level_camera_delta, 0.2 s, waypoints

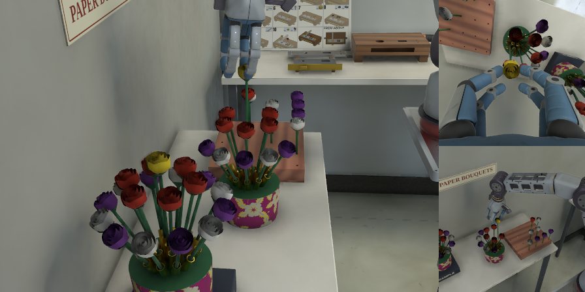R 18 299 877, -14 99 -1, 14 1 -99, 25, tips 18 -21 146, 18 20 146, -18 19 146, -18 -19 146. Camera 575, -2 47 88, 100 5 0

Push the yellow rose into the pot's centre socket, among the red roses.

R503513478499500500484t500505500i500495499m500496498r500504498
